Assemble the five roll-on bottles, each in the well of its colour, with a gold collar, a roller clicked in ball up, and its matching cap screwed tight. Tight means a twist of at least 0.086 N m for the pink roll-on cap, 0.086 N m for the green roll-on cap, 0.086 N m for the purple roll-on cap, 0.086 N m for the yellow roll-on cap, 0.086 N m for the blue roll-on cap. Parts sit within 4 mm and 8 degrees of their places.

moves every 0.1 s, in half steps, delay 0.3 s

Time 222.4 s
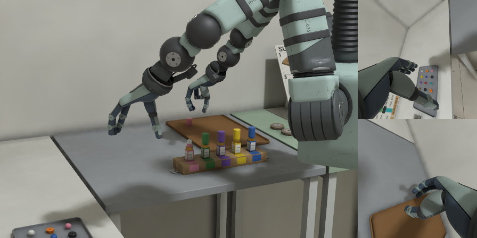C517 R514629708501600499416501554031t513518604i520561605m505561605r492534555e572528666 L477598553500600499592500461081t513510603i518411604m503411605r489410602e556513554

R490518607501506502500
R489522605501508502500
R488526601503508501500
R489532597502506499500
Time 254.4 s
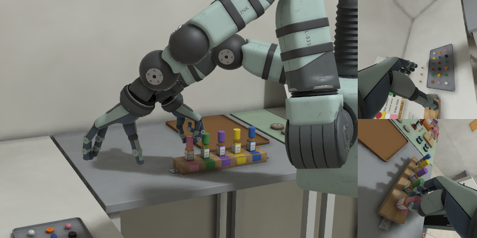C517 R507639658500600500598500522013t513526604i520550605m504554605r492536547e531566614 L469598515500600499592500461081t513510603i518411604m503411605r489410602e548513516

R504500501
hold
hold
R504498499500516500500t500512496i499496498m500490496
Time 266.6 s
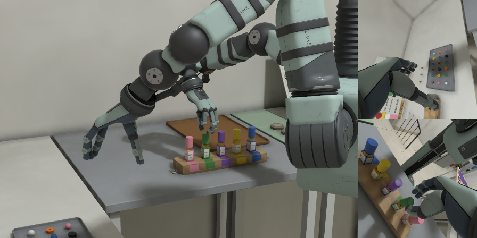C517 R519632664499600501565501424027t512520604i520559605m505559605r492534555e557564652 L469598516500600499592500461081t513510603i518411604m503411605r489410602e548513516

hold
R504512501502498499500
R502526499
R501528497500498500500
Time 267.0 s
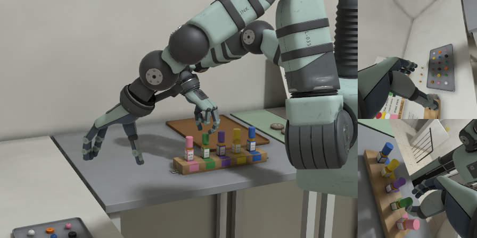C517 R519632664500600500580500440027t512520604i520559605m505559605r492534555e553563649 L469598515500600499592500461081t513510603i518411604m503411605r489410602e548513516

R501522497t500501500m500498500
R504512499t500504500i500497500m500495500
R503504497501504502500i500493500
Rt500504500i500491500m500495500
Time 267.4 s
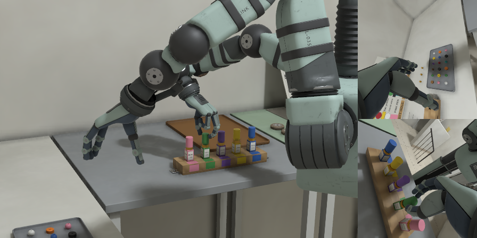C517 R519636664500600500580500441027t512520604i520559605m505559605r492534555e552565648 L469598516500600499592500461081t513510603i518411604m503411605r489410602e548513516

Rt500503500i500497500m500495500
Rt500501500i500496500m500499500
R502498499500504500500t500504499i500500499m500498499
R502498499500524500500t501511497i499497499m499495497r500500498
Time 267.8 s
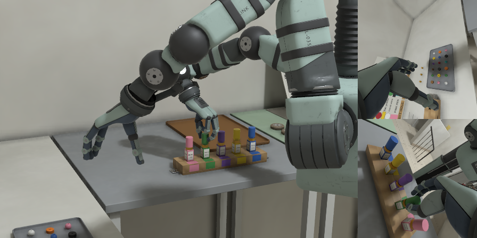C517 R519638664499600500580501439018t513523604i520554605m505554605r492534555e551566648 L469598516500600499592500461081t513510603i518411604m503411605r489410602e548513516

R503500497500548500500t502516495i499495498m499492496
R503500497500578500500r500500497
R503498497500598500500t501514496i499494499m500491497
R503498497500606500500t500511497i499496499m500492497r500500498
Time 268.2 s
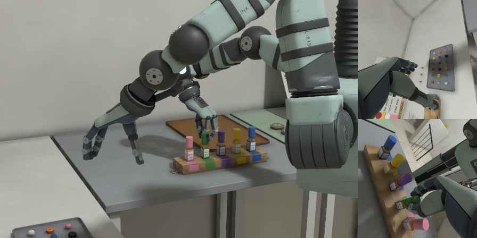C517 R519638664500600500575501434015t513524604i520551604m505554605r492534555e553566649 L469598516500600499592500461081t513510603i518411604m503411605r489410602e548513516

R503498497500608500500t500509497r500500498
R501498497501608502500m500493497r500500498
R501498497501608502500t500509498i500497499r500500498
R501498497501608502500t500511497i500497499r500500498
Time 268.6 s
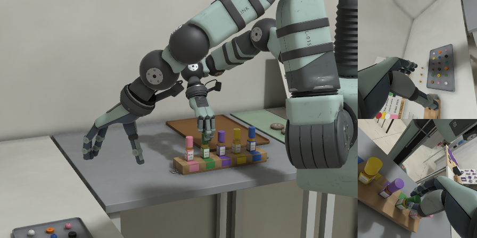C517 R520638664501600500520500402013t513526604i519550605m505553605r492534552e561560654 L469598516500600499592500461081t513510603i518411604m503411605r489410602e548513516

R499498498501608502500t501513496i500496499m500492497r500500498
R499498498500606500500t501515495i499495498r500501498
R499498498500606500500m499491497
R499498498501608502500
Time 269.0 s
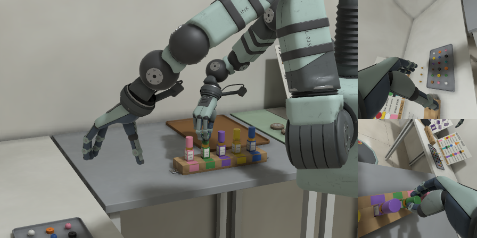C517 R520638663501600500444500417014t513525604i519550604m505553605r492534550e569546651 L469598516500600499592500461081t513510603i518411604m503411605r489410602e548513516

R499498498503608501500t501514496r500501499
R499498498502608499500
R500498500500608500500
R500498500501604502500e449480431
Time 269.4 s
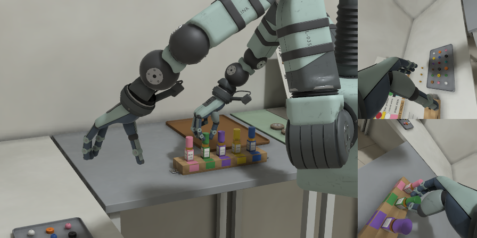C517 R519638663501600499402501481013t513526604i519550604m505553605r492535548e574535645 L469598516500600499592500461081t513510603i518411604m503411605r489410602e548513516

R500500500501600502500
R500498500500600500500
R500498500500604500500t500512496m500490496r499501500
R502498499503606501500i500496499
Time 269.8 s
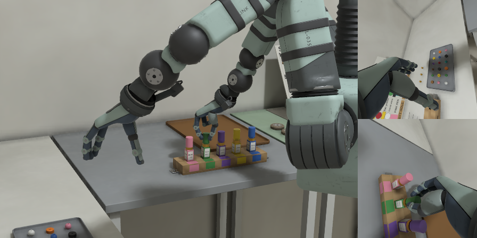C517 R519638663501600499416501555013t513526604i519550604m505554606r492536547e568528632 L469598515500600499592500461081t513510603i518411604m503411605r489410602e548513516

R502498499503610501500t500508497i500497499m500492496
R503500501501610502500m500492497
R503500501501610502500t500509497
R503500501500610500500t500512496i499497499m500492496
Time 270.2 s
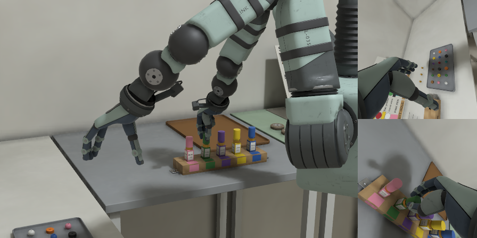C517 R519638663500600499475501597013t513526604i519550604m505554606r491536547e553530615 L469599515500600499592500461081t513510603i518411604m503411605r489410602e548513516

R503498501500610500500t500514496i499496499m500491496
R504500501498608501500
R506500500498608501500t501514496m500490496
R506500498498608501500i499496499
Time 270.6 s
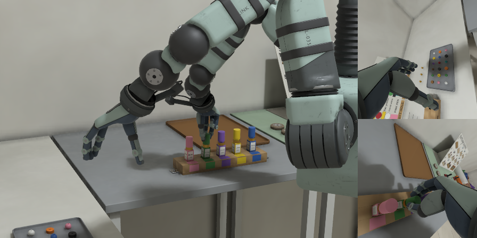C517 R519638664499600500552500586013t512526604i520550604m505553605r491537547e544539613 L469598515500600499592500461081t513510603i518411604m503411605r489410602e548513516

R504500499500608500500
R504500499500608500500
R504500499498606501500
R504498499498594501500
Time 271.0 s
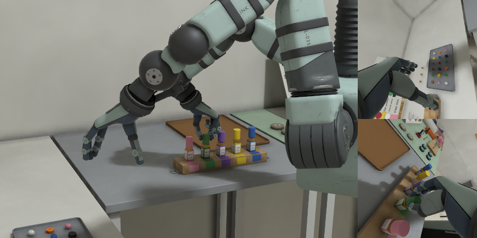C517 R519638664499600500597501524013t512526604i519549604m506553605r491537547e539551620 L469598515500600499592500461081t513510603i518411604m503411605r489410602e548513516

R504498499498574501500
R503498497498546501500t501511497i500497499m499492497
Rt501509497i500498499
hold
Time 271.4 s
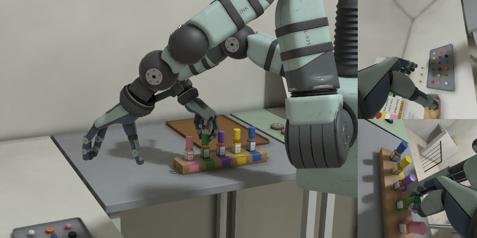C517 R519638664500600501587500451013t512526604i519549604m506553605r491537547e538563630 L469598516500600499592500461081t513510603i518411604m503411605r489410602e548513516

hold
R503500497500502500500t501509498m500493498
Rt500504499i500499500m500497499
Rt499500500i500501500m500501500
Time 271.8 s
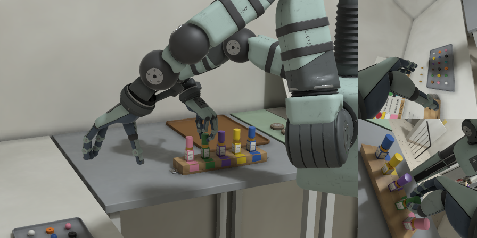C517 R519638664500600500575500434013t512525604i520549604m505553605r491537547e540565633 L469598516500600499592500461081t513510603i518411604m503411605r489410602e548513516

R502498499501498502500t500499500
R502496499503476501500i500501500m500501500
R501496497502450499500t500499500i500501500m500501500
R501494497500422500500t500498500i500502500m500502500
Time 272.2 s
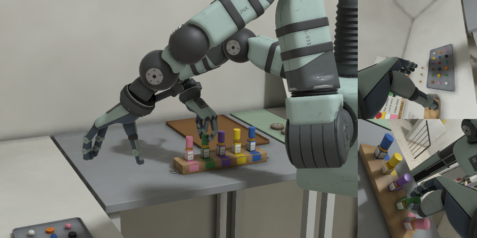C517 R519638664500600500574500433015t512525604i520550604m505554606r491537547e540565634 L469598516500600499592500461081t513510603i518411604m503411605r489410602e548513516

R503494497500404500500t500496500i500503500m500503500
R503494497500394500500t500497500i500503500
R503494497502390499500i500504501m500502500r500499502
R502496499502392499500i500504500r500498505
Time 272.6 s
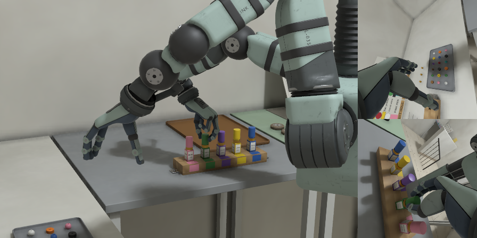C517 R519638664500600500592500461018t512523604i520551604m505556606r491537547e538561628 L469598516500600499592500461081t513510603i518411604m503411605r489410602e548513516

R502496499502392499500i500504500r501498505e523438456
R503498501500392500500i500503500r501498505
R503498501500390500500r501499504
R500498500501392502500
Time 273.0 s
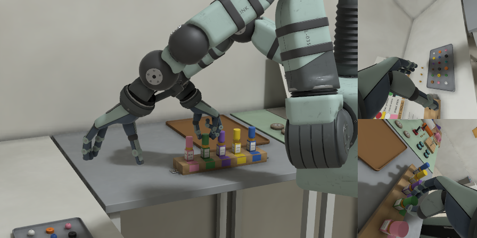C517 R519637664500600500593500537024t512520604i520556605m505558606r491535549e540548619 L469598515500600499592500461081t513510603i518411604m503411605r489410602e548513516

R500498500501392502500r500500502
R503498501501392502500
R503498501500392500500
R503498501500392500500
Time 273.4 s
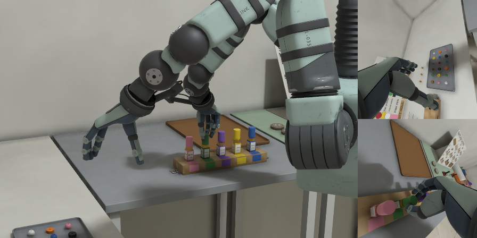C517 R519637664500600499539501592026t512520604i520558605m505558606r492534554e547536613 L469598515500600499592500461081t513510603i518411604m503411605r489410602e548513516

R501500502501396502500e555480564
R501500502501398502500
R501498502502400499500
R503498501502398499500
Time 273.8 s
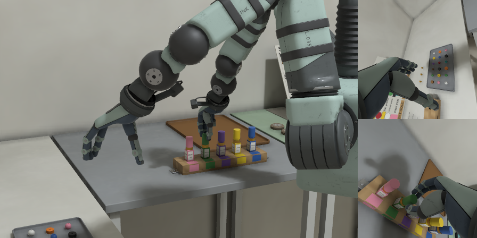C517 R520637663501600498462502592026t512520604i520558605m505558606r492534555e557528618 L469598515500600499592500461081t513510603i518411604m503411605r489410602e548513516

R503498501500394500500
R502500499498390501500
R500500500500390500500
R500500500500388500500
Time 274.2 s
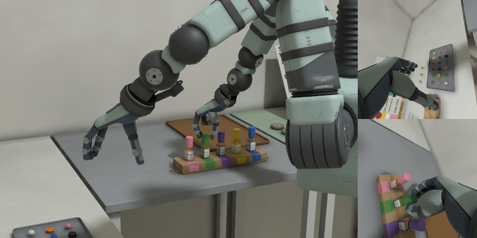C517 R519637664501600500410501543026t512520604i520558605m505558606r492534555e571528635 L469598516500600499592500461081t513510603i518411604m503411605r489410602e548513516

R501498497500390500500
R501498497500390500500
R501498497500392500500
R503500497500392500500
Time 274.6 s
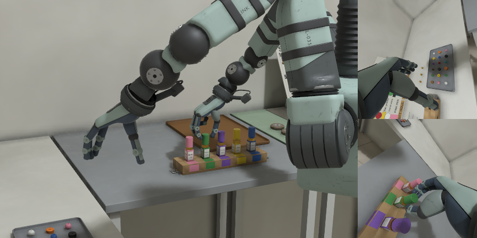C517 R519637664501600500406501466026t512520604i520558605m505558606r492534555e575536647 L469598516500600499592500461081t513510603i518411604m503411605r489410602e548513516

R503500497500392500500
R503500497499392498500
R503500497501392497500
R503502497502394499500
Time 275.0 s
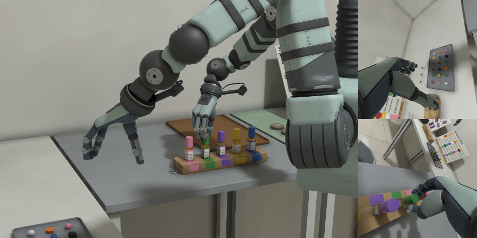C517 R519637664500600500460500409026t512520604i520558605m505558606r492534555e568549653 L469598516500600499592500461081t513510603i518411604m503411605r489410602e548513516

R502502495502394499500
R503502497499406498500
R501500497499426498500
R501500497500454500500
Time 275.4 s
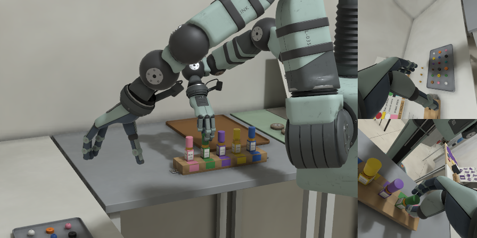C517 R519638664500600501536501407026t512520604i520558605m505558606r492534555e559563653 L469598516500600499592500461081t513510603i518411604m503411605r489410602e548513516

R503500497502480499500m500498499
R503500497502498499500t501503500i500497500m500495499
R503498497500504500500t501504501m500494500
R503498497500504500500i500497500
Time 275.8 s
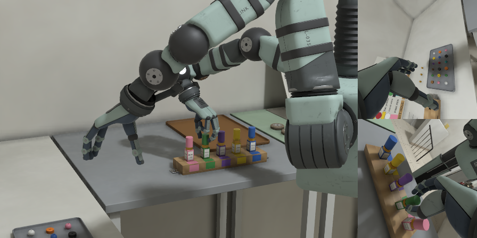C517 R519638664500600500580500440026t512520604i520558605m505558606r492534555e552567649 L469598516500600499592500461081t513510603i518411604m503411605r489410602e548513516

Rt500504500i500496500m500495500
Rt500500499m500500499
Ri500496500
Rt500502499i500500501m500498499
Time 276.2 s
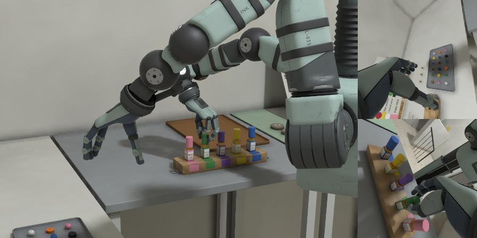C517 R519638664500600500580500440019t513523605i520556605m505554606r492534555e552567649 L469598516500600499592500461081t513510603i518411604m503411605r489410602e548513516

Rt500509499i500499500m500495499r500500499
Rt501515496i499496498m500492497r500500497
Rt501518494i499494497m500490496
Rt501516495
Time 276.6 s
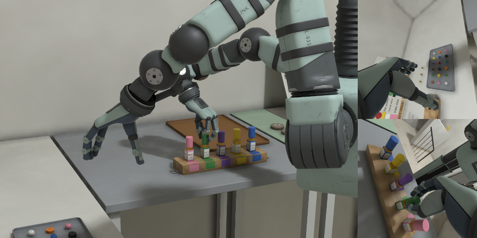C517 R519638664500600500580500440018t513523604i520552605m505554605r492534555e551567649 L469598516500600499592500461081t513510603i518411604m503411605r489410602e548513516

R501498497500502500500m499489496r500500498
R501498497500518500500t500512497i500497500m499490497r500500498
R504498499500540500500t500510497i500498500m499491497r500500498
R504498499501568502500r500500498
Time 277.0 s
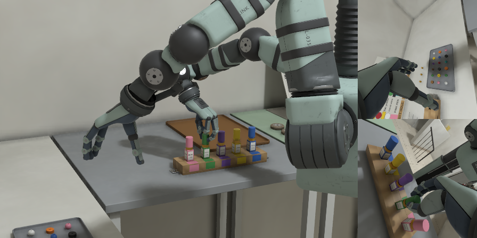C517 R519638664500600500580500440013t513526604i519551604m506553605r492534553e551567649 L469598516500600499592500461081t513510603i518411604m503411605r489410602e548513516

R503500497501592502500t500511497r500500498
R503500497500604500500r500500498
R503498497500608500500t500513496i499497499m500490496r500501498
R501498497500608500500t500515495i499496498m500489495
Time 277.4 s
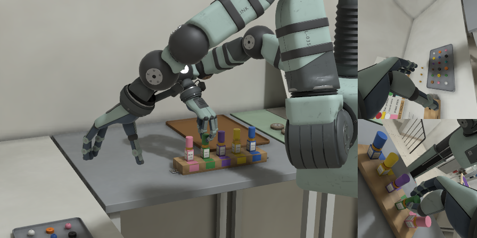C517 R519638664500600500560500420014t513526604i520551605m505553606r492534550e555566652 L469598516500600499592500461081t513510603i518411604m503411605r489410602e548513516

R501498497501606502500t500516495e539432491
R501498497501606502500r500501499
R501498497501606502500
R501498497501608502500
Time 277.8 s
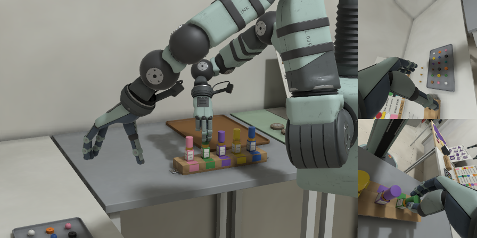C517 R520639663501600500487500401013t513526604i520551604m505553606r492534548e564555653 L469598516500600499592500461081t513510603i518411604m503411605r489410602e548513516

R499498498500606500500
R499498498500606500500
R499500498502608499500
R500498500502606499500
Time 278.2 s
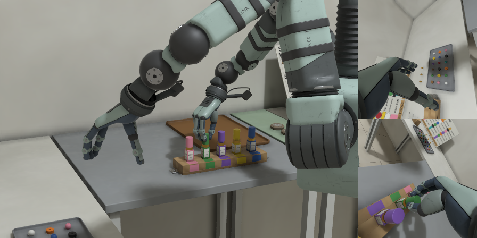C517 R519639663501600500421500439013t513526604i519551604m505553605r492535547e572541649 L469598516500600499592500461081t513510603i518411604m503411605r489410602e548513516

R499498498501606502500
R499498498501604502500
R499498498500600500500e440486423
R500498500500600500500
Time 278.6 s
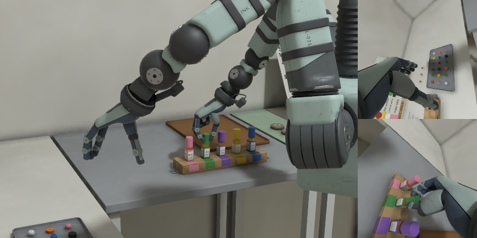C517 R519639663501600499401502512013t513526604i520551604m505553606r492535547e573532641 L469598516500600499592500461081t513510603i518411604m503411605r489410602e548513516

R500498500501602502500t500514495i500498500r499501500
R500498500503604501500t500516495m499488495
R500498500502606499500t499510497i500500501m499490496
R501498502500608500500t499512496i499498500m499489495
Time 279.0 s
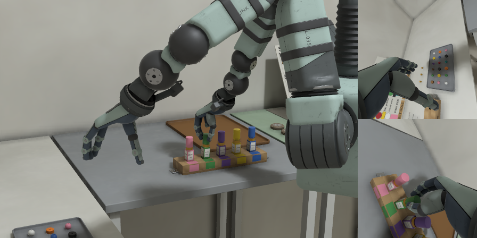C517 R519639663501600498434502575013t513526604i520551604m505553606r492535547e562528625 L469598516500600499592500461081t513510603i518411604m503411605r489410602e548513516

R503500501501608502500t500514495i499497499
R503500501501610502500t500515494i499496498m500488494
R503500501500610500500t500515495
R504500501500608500500i500497499
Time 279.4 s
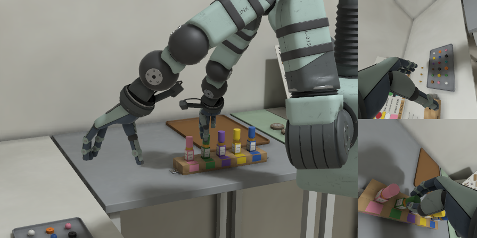C517 R519639663500600499505501600014t513526604i520551605m505553606r491536547e549533613 L469598515500600499592500461081t513510603i518411604m503411605r489410602e548513516

R504500499500608500500
R504500499498598501500
R504500499498578501500
R504500499500554500500
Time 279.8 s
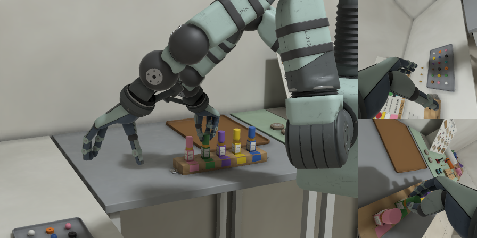C517 R519639664499600500574500567013t513526604i519550604m505553605r491536547e542543615 L469598515500600499592500461081t513510603i518411604m503411605r489410602e548513516

R504498499500526500500
R504498499
hold
hold
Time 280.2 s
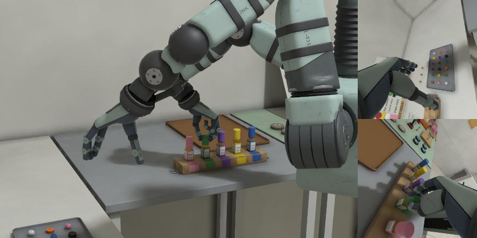C517 R519639664499600501599501515013t513526604i520550604m505553605r491536547e538553621 L469598516500600499592500461081t513510603i518411604m503411605r489410602e548513516

hold
R502500499500516500500t500519493i499497499m499486493
R501500497500532500500t501526489i499493498m499483491
R501500497500538500500t501527488
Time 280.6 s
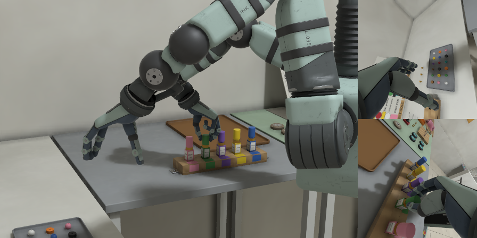C517 R519639664499600500599501512013t513526604i520550604m505553605r491536547e538554622 L469598515500600499592500461081t513510603i518411604m503411605r489410602e548513516

R503500497500538500500t502527488i499493498m501482491
R503500497498538501500
R503498497498538501500t501524490
R503500497500538500500t501523490i499496498m499483492
